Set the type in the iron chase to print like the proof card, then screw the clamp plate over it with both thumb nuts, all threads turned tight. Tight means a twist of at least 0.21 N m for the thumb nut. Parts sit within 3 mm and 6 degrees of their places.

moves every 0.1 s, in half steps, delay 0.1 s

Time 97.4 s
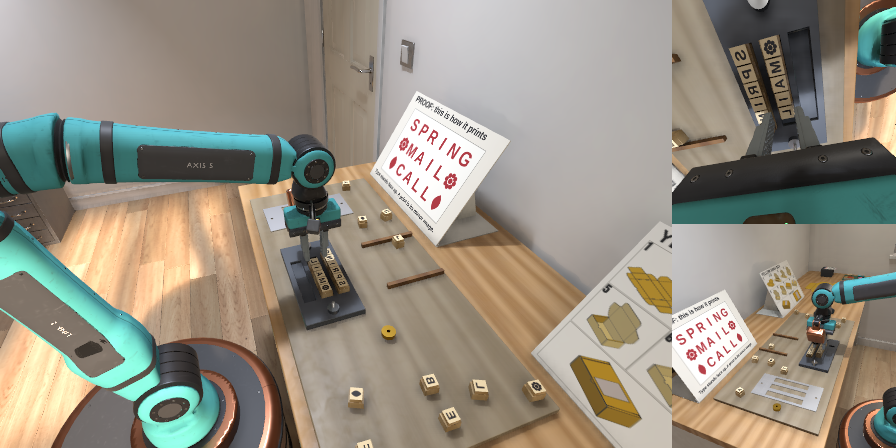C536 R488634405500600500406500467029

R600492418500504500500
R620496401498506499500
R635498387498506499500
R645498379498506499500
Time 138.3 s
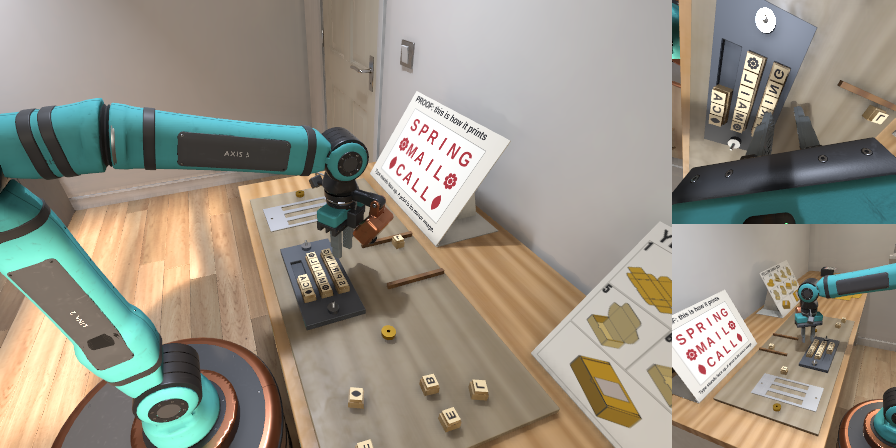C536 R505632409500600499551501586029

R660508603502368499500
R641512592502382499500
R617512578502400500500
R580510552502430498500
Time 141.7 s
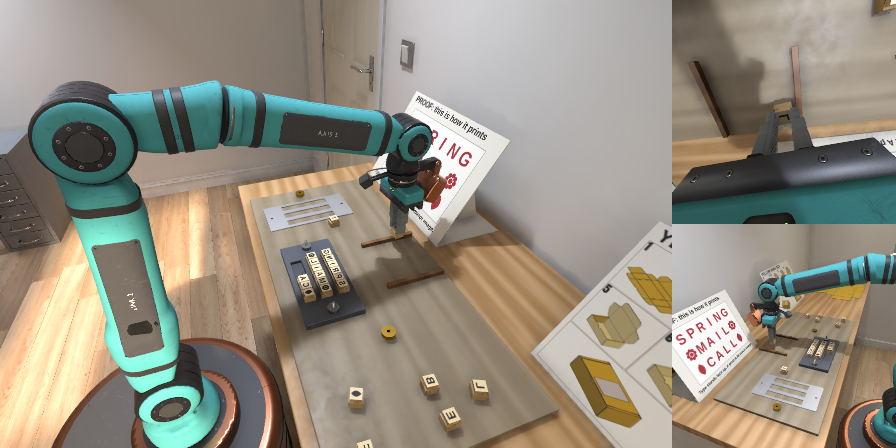C536 R534632428500600500455500589019

R355476424500394500500
R334490413500378500500
R324498406501372501500
R322506405501370502500
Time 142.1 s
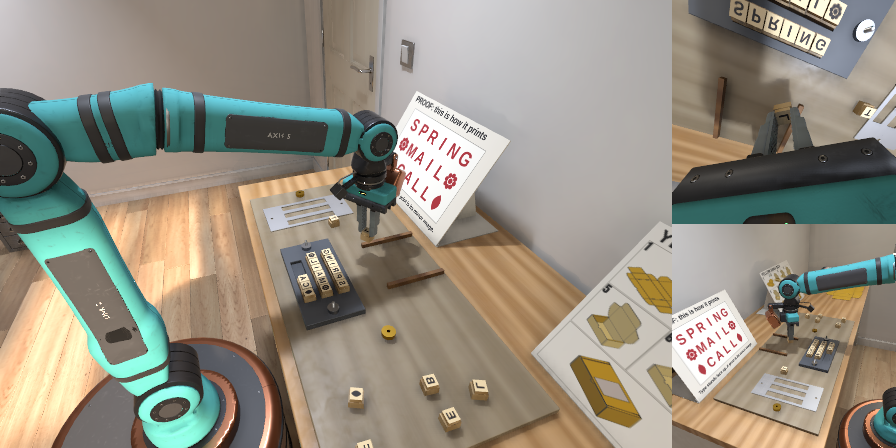C536 R514628417501600500416501554019

R325512406499372503500
R343516416498384501500
R367520430498402500500
R407518452500430502500
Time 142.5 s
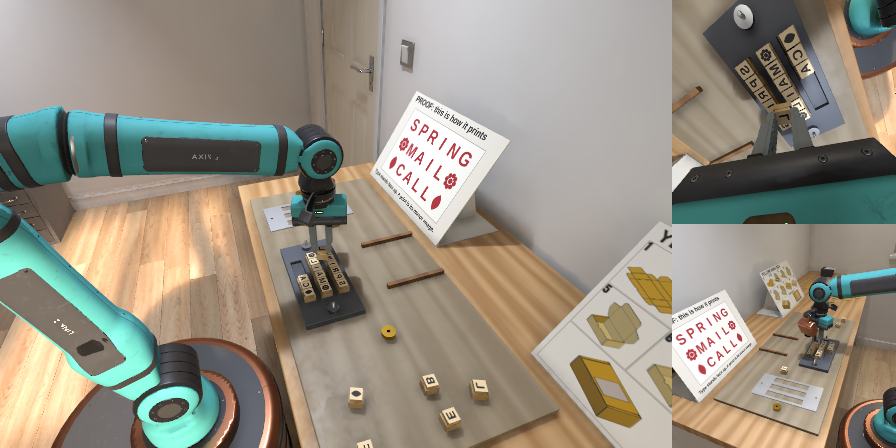C536 R488630404501600500400501491019

R444516471500458502500
R472508487
hold
hold
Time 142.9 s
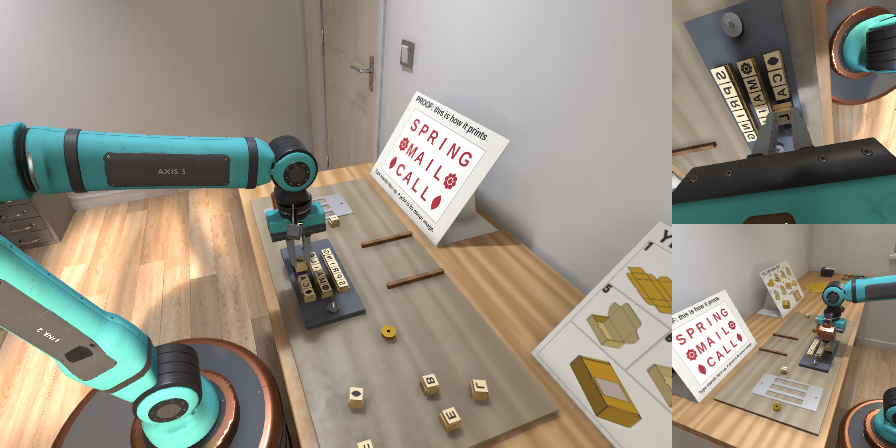C536 R479633399500600500405500468019

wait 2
R498506499
R498514499
R498524499
R498530499
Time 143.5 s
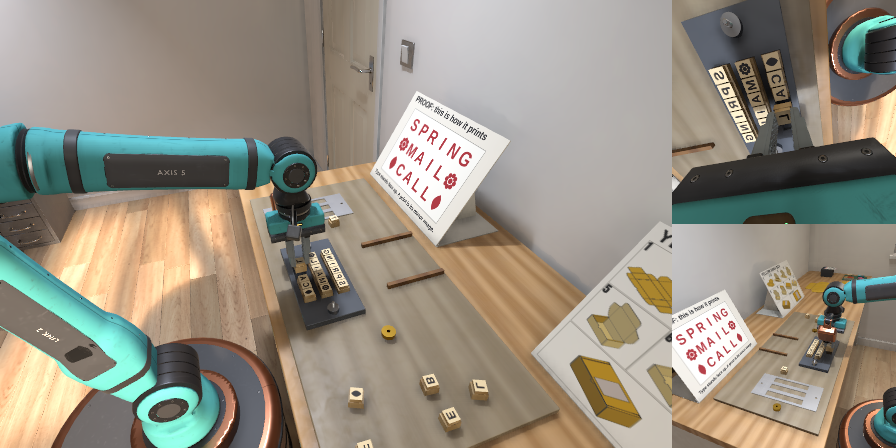C536 R479633399500600500405500467019

R498530499
R499528497
R501522498
R501516498
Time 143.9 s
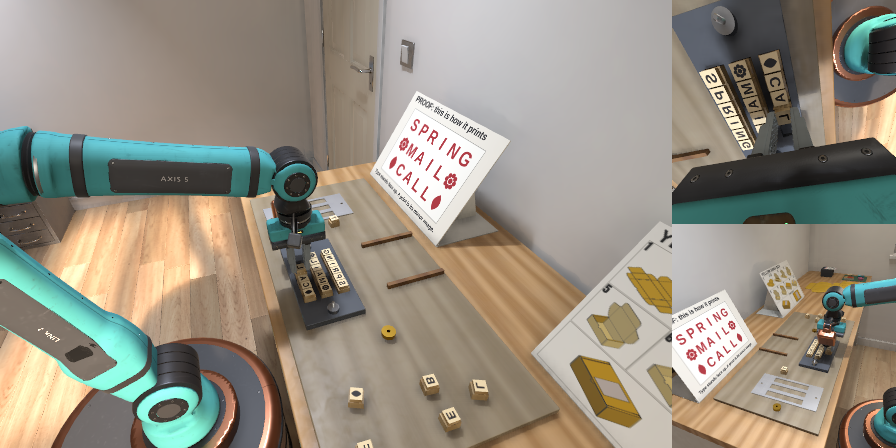C536 R479638399500600500405500467019

R499512497
hold
hold
R498500499
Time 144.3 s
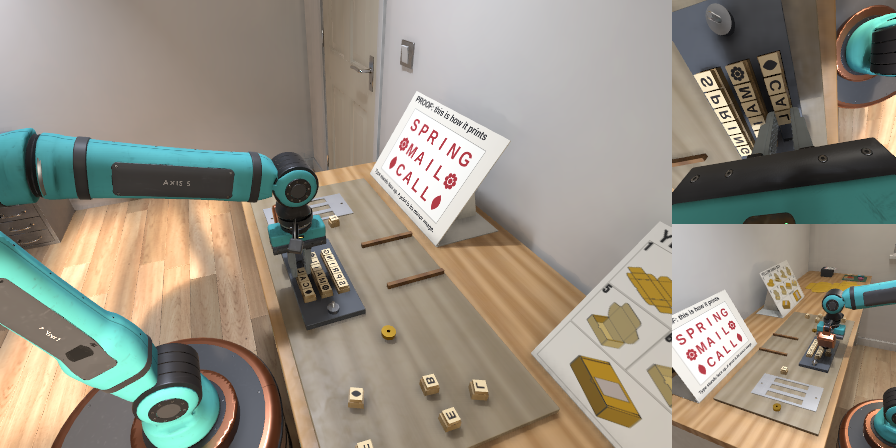C536 R479640398500600500405500467019

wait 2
R497500501500498500514
R497500501500498500507
hold
R498498499500500500500
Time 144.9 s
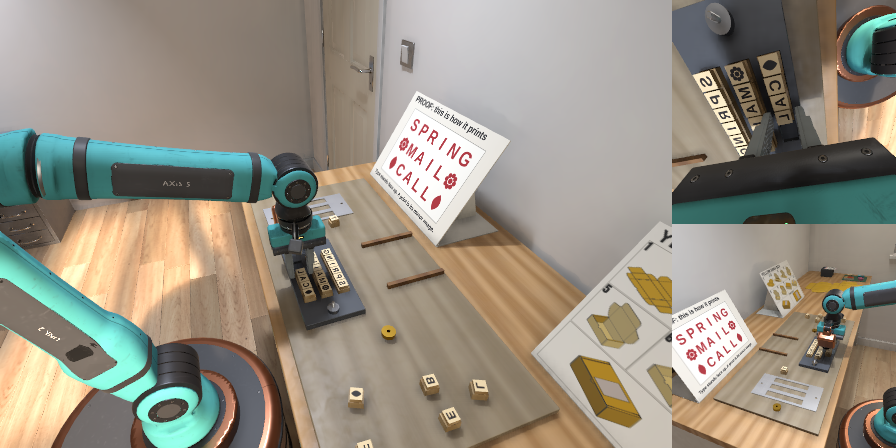C536 R479641398500600500406500467029

R498492499
R498484499
R501470498
R506456496
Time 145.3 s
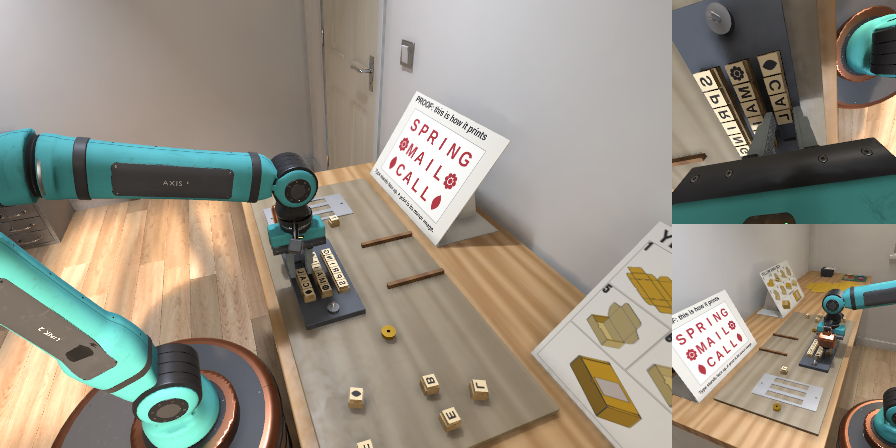C536 R479640398500600500406500467026

R516452484500502500503
R531458471500506500500
R554472453500510500500
R578484434500512500500
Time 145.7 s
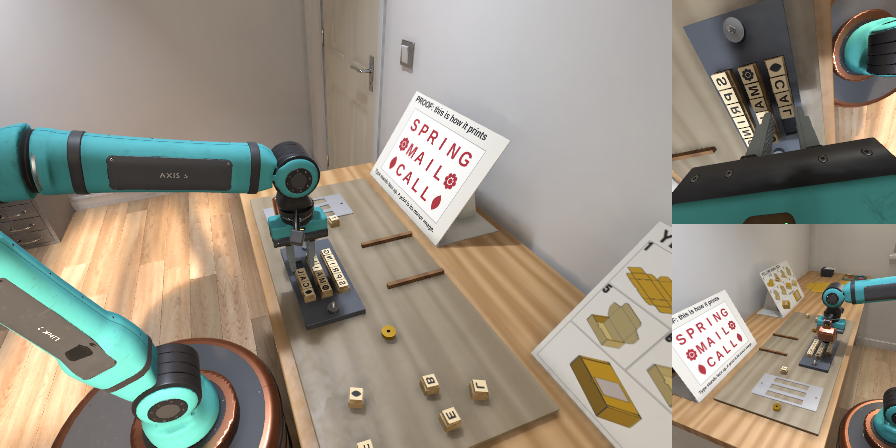C536 R481634397500600500405500468029

R599492415500516500500
R617498398498518499500
R630498388498520499500
R637500381498520499500
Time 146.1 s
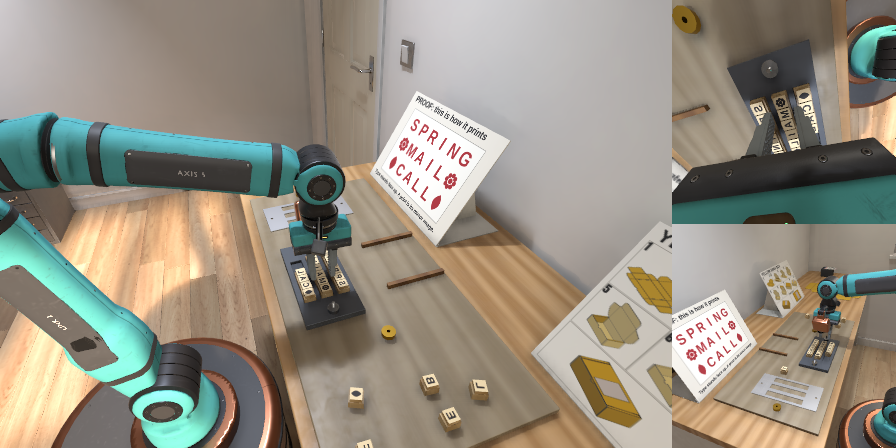C536 R494632386499600501403500475029

R639500378498522500500
R640500378498522500500
R640498376498522498500
R639498377498522498500
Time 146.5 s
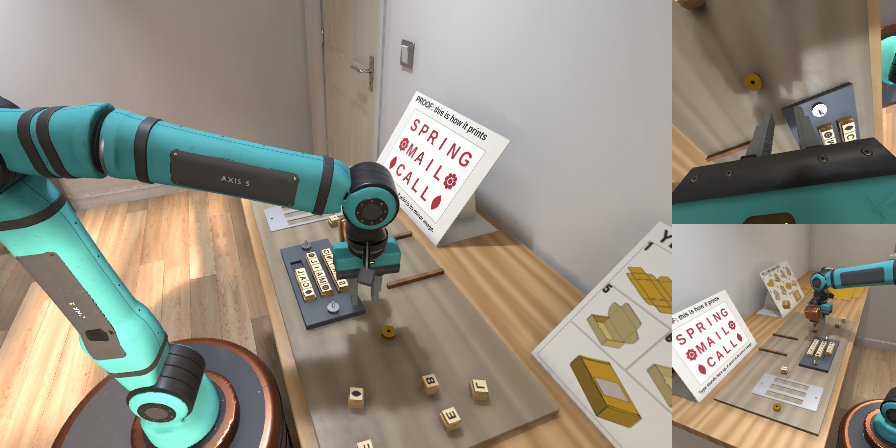C536 R515632368499600501401499485029

R639498377498522498500
R639500380496522498500
R633502386496520498500
R621506396498518498500
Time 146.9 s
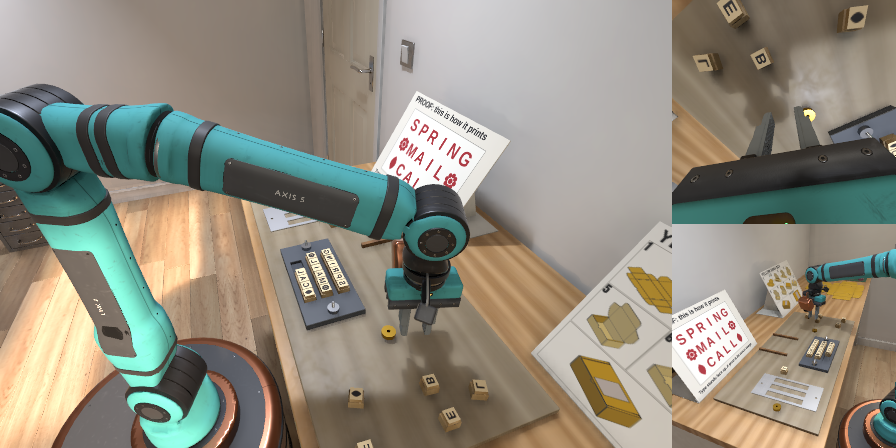C536 R536632350499600501400499497029

R600510412498516500500
R579512430498512500500
R556512452498508500500
R534508470498506498500
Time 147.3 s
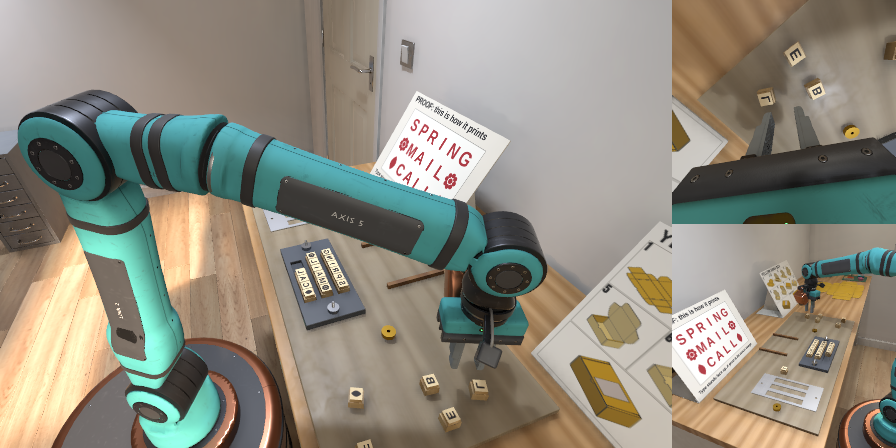C536 R553634335499600501400499506029

R517504485
hold
hold
hold
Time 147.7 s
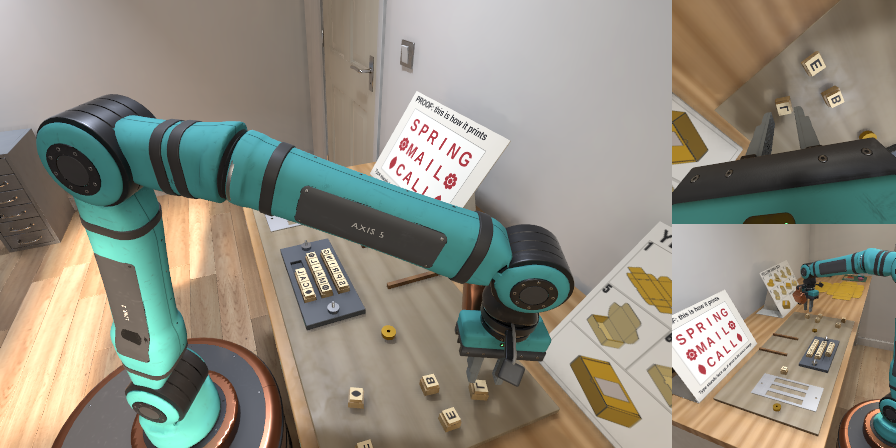C536 R557635331500600500400500509029

hold
hold
R498498502
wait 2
R498506502
R496516502
R496526502
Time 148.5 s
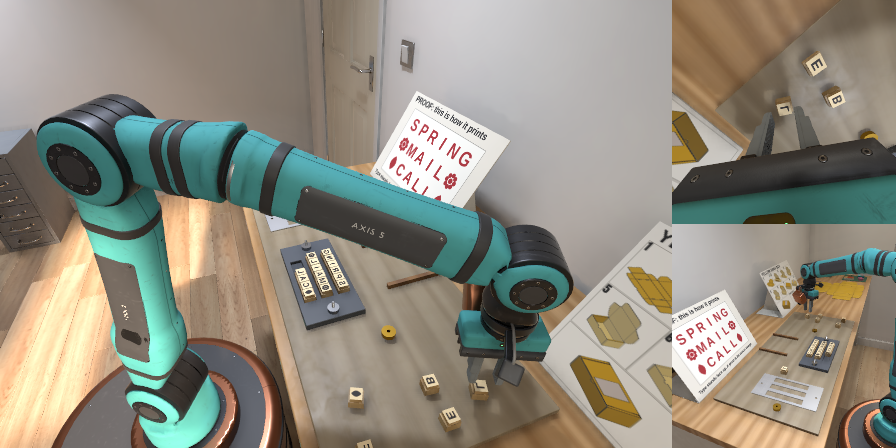C536 R557635331500600500400500509029

R496534502
R498530502
R498524502
R498514502
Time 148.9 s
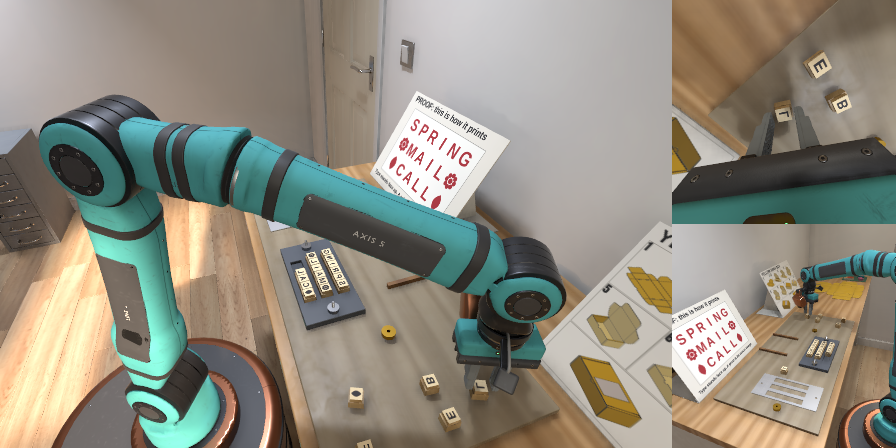C536 R557640332500600500400500509029

hold
hold
hold
R498498500500498500486
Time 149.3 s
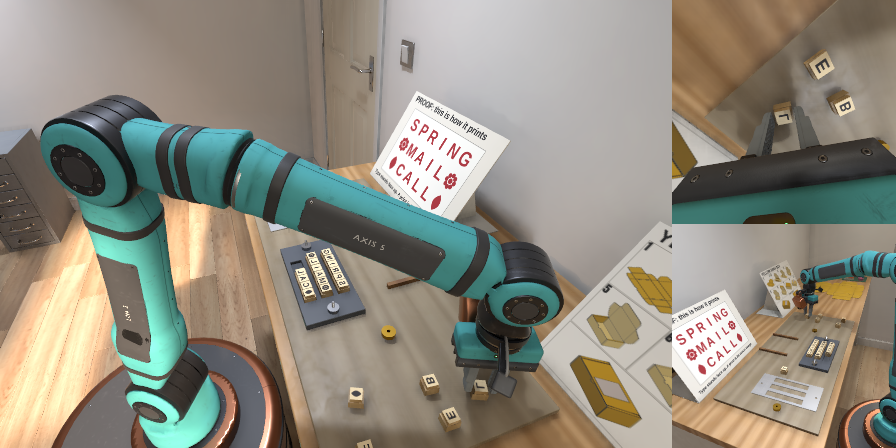C536 R557642332500600500400500509029

hold
hold
R498498502500500500500
R498498502500500500494
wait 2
R498484500
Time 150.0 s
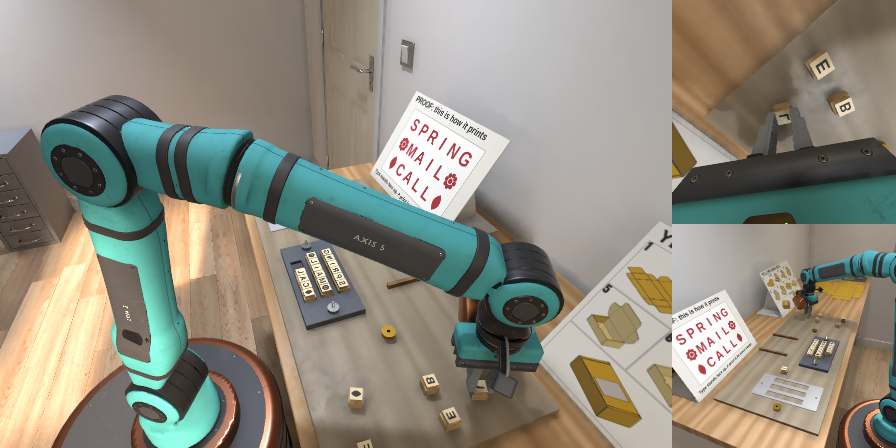C536 R557642332500600500400500508019

R498470502
R496446502
R492430507
R479428518500498500500
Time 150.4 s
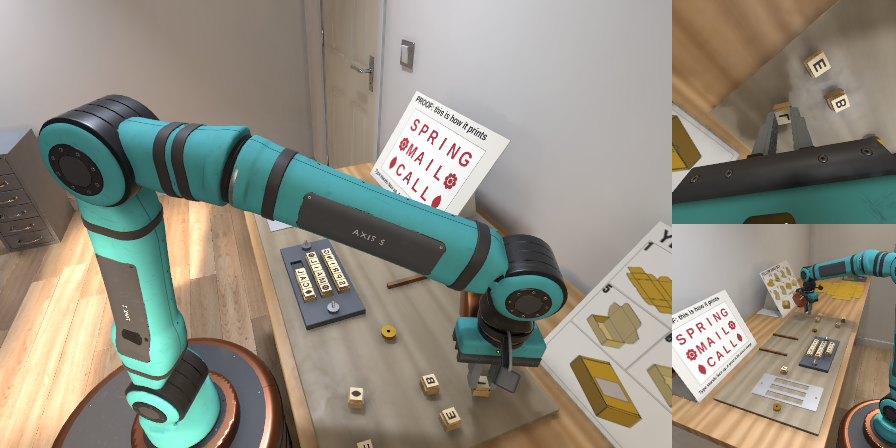C536 R557638332500600500400500508019

R462438533500496500500
R438458555500492500500
R415476576500488500500
R390488597500484500500
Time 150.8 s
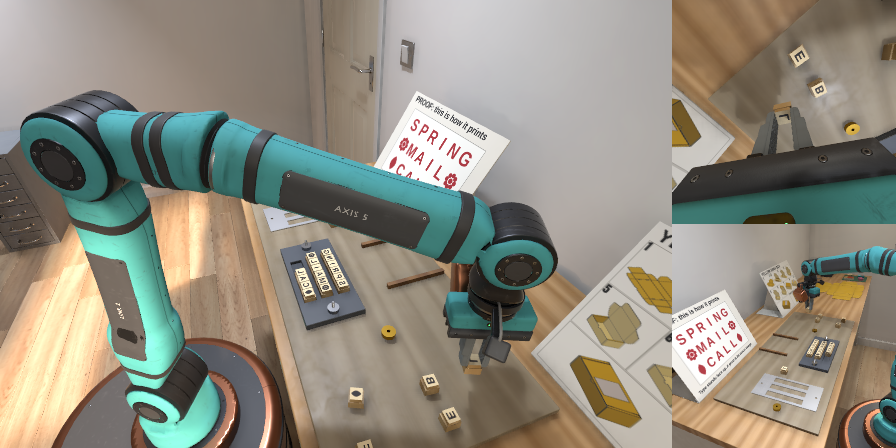C536 R552629337500600500400500505019

R373494614500480500500
R359496625502480500500
R354498630502478500500
R350498634502478502500
